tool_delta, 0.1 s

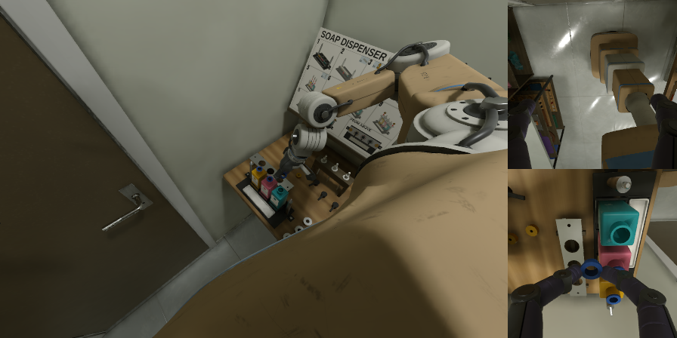R 108 564 370, -13 98 18, -80 0 -59, 19, tips 0 -19 146, 0 16 146. L -380 215 22, 12 98 -14, 77 0 64, 126, tips 0 75 146, 0 -74 147. Base. Head -40 55. Camera 1582, 0 82 57, 100 0 0

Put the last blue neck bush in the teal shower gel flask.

R526526495498501493485t500509497i500487495 L501500500500500500500
